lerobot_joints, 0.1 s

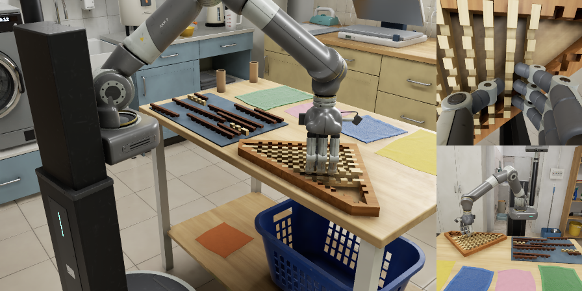R joints 31 42 -34 92 5 62 56, 387 -500 52, -6 -5 -100, -81 -59 8, 13, tips 0 -19 176, 30 17 178, 0 17 178, -30 15 177. Torso joints 753. Base. Camera -572 -1050 612, 65 64 -42, 70 -72 -2
{"j1.pos": 30.6, "j2.pos": 41.8, "j3.pos": -34.1, "j4.pos": 92.0, "j5.pos": 5.2, "j6.pos": 62.1, "j7.pos": 56.4, "grip.pos": 8, "thumb_x.pos": 0.0, "thumb_y.pos": -19.5, "thumb_z.pos": 176.0, "index_x.pos": 30.3, "index_y.pos": 16.7, "index_z.pos": 178.3, "middle_x.pos": 0.0, "middle_y.pos": 16.6, "middle_z.pos": 178.3, "ring_x.pos": -30.3, "ring_y.pos": 15.3, "ring_z.pos": 177.2, "t1.pos": 753.5, "forward.pos": 0.0, "left.pos": 0.0, "turn_left.pos": 0.0}

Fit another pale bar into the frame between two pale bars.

{"j1.pos": 30.6, "j2.pos": 41.8, "j3.pos": -34.1, "j4.pos": 92.1, "j5.pos": 5.2, "j6.pos": 61.9, "j7.pos": 56.4, "grip.pos": 12, "thumb_x.pos": 0.0, "thumb_y.pos": -22.8, "thumb_z.pos": 176.0, "index_x.pos": 30.3, "index_y.pos": 18.7, "index_z.pos": 178.3, "middle_x.pos": 0.0, "middle_y.pos": 18.6, "middle_z.pos": 178.4, "ring_x.pos": -30.3, "ring_y.pos": 20.1, "ring_z.pos": 177.8, "t1.pos": 753.5, "forward.pos": 0.0, "left.pos": 0.0, "turn_left.pos": 0.0}
